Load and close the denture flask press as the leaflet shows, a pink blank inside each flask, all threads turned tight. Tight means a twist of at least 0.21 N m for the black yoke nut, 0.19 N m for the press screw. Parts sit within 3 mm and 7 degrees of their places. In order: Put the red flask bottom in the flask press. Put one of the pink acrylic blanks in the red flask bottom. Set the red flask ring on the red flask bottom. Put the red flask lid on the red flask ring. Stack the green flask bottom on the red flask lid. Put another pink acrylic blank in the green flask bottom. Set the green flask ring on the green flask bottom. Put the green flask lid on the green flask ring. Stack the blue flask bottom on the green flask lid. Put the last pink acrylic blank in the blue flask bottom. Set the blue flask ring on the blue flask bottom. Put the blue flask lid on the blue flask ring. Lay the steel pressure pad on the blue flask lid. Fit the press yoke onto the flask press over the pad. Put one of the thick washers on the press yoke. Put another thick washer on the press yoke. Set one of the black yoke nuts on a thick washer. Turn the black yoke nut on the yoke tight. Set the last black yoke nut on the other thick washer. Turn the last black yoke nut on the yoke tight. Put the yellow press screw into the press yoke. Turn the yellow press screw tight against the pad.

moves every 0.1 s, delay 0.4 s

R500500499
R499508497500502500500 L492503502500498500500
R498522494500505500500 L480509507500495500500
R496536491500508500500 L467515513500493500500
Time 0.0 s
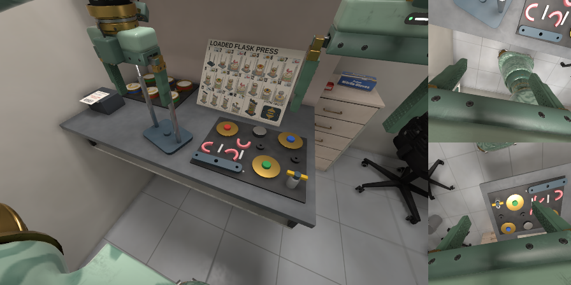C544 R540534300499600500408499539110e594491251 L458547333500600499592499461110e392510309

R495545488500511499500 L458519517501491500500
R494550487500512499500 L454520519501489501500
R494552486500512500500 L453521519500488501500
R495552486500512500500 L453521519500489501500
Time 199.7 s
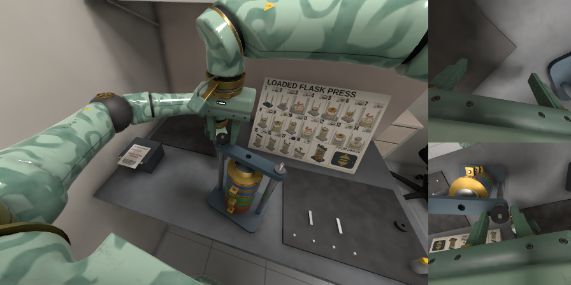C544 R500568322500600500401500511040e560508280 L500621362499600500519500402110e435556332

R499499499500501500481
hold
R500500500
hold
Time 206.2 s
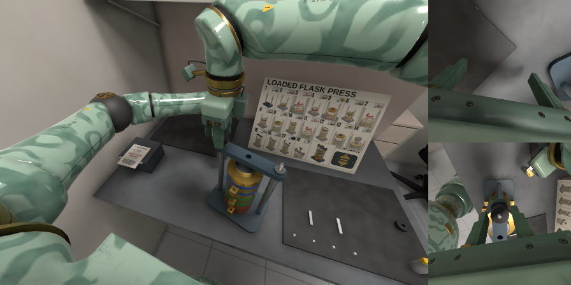C544 R500568322500600500518500598041e560509280 L500621362499600500519500402110e435556332

R500499500499444499500
R500499500499444500500
R500499499499444500500
R500500499500448500500
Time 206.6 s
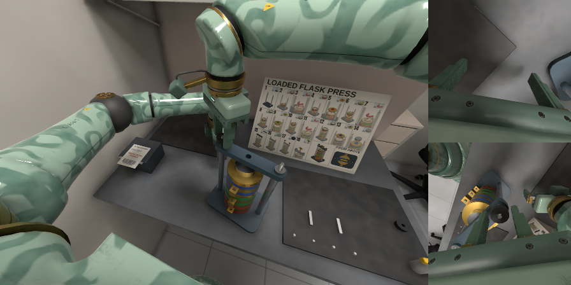C544 R500568322500600500440500580041e560508280 L500621362499600500518500402110e435556332

R500500500500467500500
hold
R500499499500498499500
R500499499500500500480
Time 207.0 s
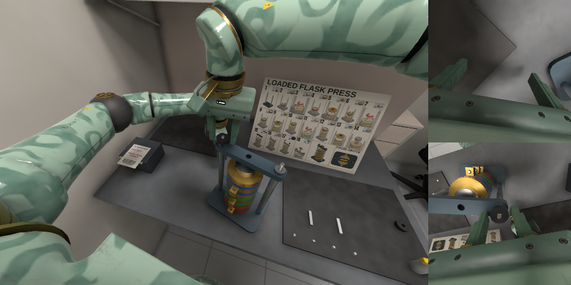C544 R500567322500600500401500511041e560507279 L500621362499600500518500402110e435556332

hold
hold
hold
R500500499500504500500
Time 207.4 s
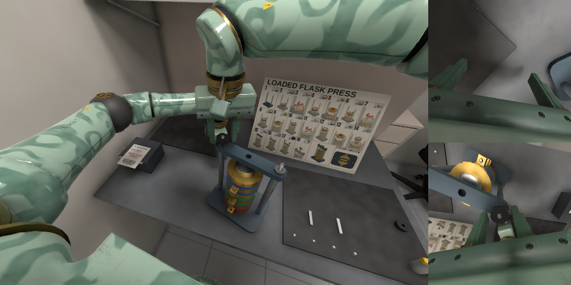C544 R500567322500600500400500491037e560507279 L500621362499600500518500402110e435556332

R500500499500523500500
R500500500501543500500
R500500500501553500500e502505502
R500500500501556500500
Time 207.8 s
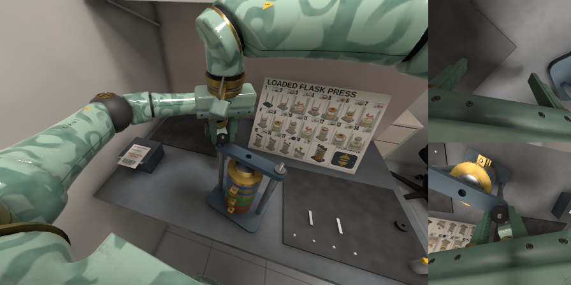C544 R500567322500600500400500493031e560507279 L500621362499600500519500402110e435556332

R500500499501556501500
R500499499501556501500
R500499499501556501500
R500499499501556500500
